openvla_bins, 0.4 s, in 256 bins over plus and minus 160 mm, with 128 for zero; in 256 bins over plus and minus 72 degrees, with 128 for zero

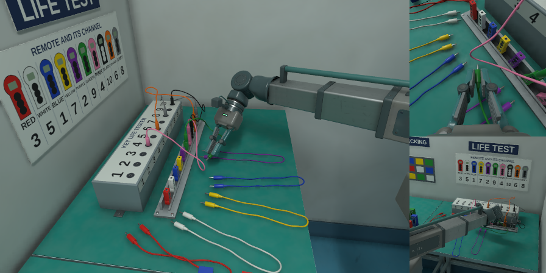R 25 42 829, -45 89 -13, -78 -31 55, 10. Base. Camera 538, -4 -85 -53

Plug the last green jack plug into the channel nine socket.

114 60 92 159 145 107 1 128 128 128
